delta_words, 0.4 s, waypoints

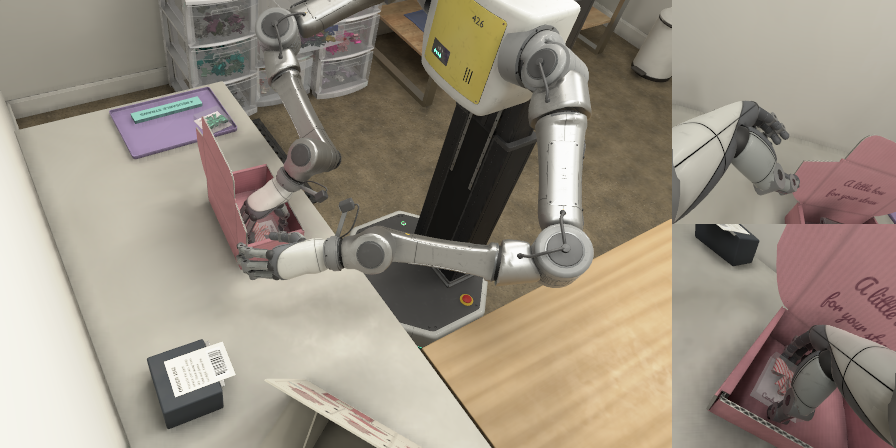R -53 1073 893, 0 100 0, -90 0 -44, 70, tips 11 6 134, 25 92 135, 7 92 136, -11 92 131. L -51 888 715, -62 48 62, 73 8 68, 58, tips 13 -14 134, 25 -87 136, 7 -88 135, -11 -88 132. Base. Camera 1095, 8 75 66, 99 -11 0

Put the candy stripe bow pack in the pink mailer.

R right 0 tipaway 0 open 9t499495500i500506500m500505500r500505500 L right 0 tipaway 0 close 1t500499500i500501500m500501500r500500500 B500500500
